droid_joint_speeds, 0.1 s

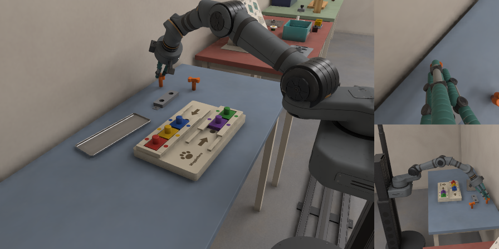R joints -21 41 62 53 -28 35 -10, 822 -217 68, 50 -35 -79, -17 -94 31, 17. Torso joints 685. Base. Camera 161 763 555, 40 -74 -54, -88 -47 0

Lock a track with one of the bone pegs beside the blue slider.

[-0.39, 0.45, -0.68, 0.93, 0.40, -0.28, -0.48, 0.91, 0.000, 0.000, 0.000, 0.00]
